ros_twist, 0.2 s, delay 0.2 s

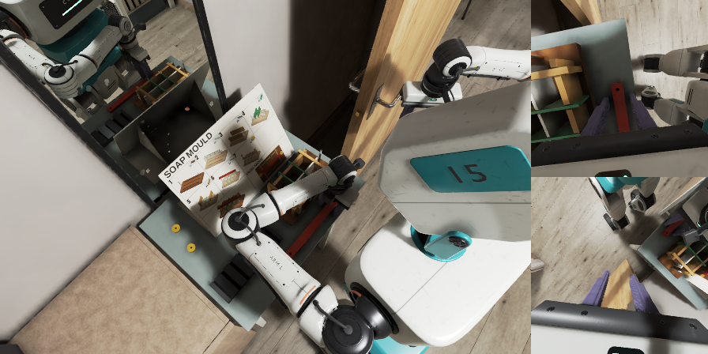R 305 -295 1086, 0 0 -100, 70 71 0, 48. L 324 -32 866, 0 0 -100, -99 -17 0, 48. Base. Camera 114 339 1856, 39 -25 -89, -62 -78 -5

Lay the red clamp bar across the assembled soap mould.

right_twist: {linear: {x: 0.000, y: 0.000, z: 0.000}, angular: {x: 0.00, y: 0.00, z: 0.00}}
right_gripper: {position: 0.048}
left_twist: {linear: {x: 0.000, y: 0.000, z: 0.068}, angular: {x: 0.00, y: 0.00, z: 0.00}}
left_gripper: {position: 0.048}
cmd_vel: {linear: {x: 0.000, y: 0.000}, angular: {z: 0.00}}
